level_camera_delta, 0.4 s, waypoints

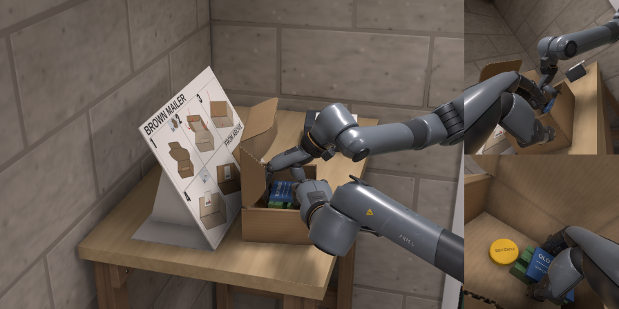R 99 750 1374, -6 100 -4, -97 -5 23, 47, tips 17 13 124, 26 76 125, 6 76 125, -15 75 121. L 153 680 1185, -4 77 64, 14 64 -75, 42, tips 17 -18 123, 26 -76 124, 6 -76 125, -15 -76 121. Base. Camera 773, -1 42 91, 100 2 0

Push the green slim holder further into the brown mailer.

R499498497500500500483t500515498i499491499m500494499r500499501 L499500500500500500499t500500500i500499500m500500500r500501499
